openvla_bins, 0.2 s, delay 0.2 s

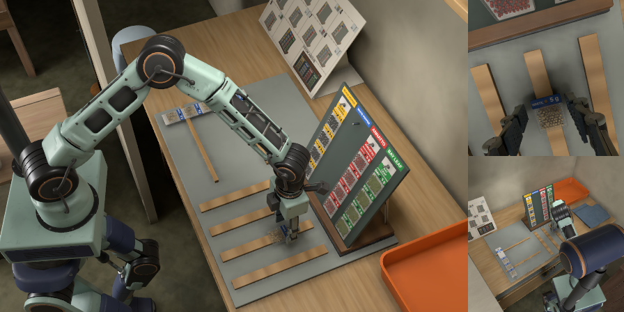R 133 182 1416, 3 60 80, 37 74 -56, 57. Base. Camera 1303, -3 -60 -80

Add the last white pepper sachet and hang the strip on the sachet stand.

128 128 128 128 128 128 105 128 128 128
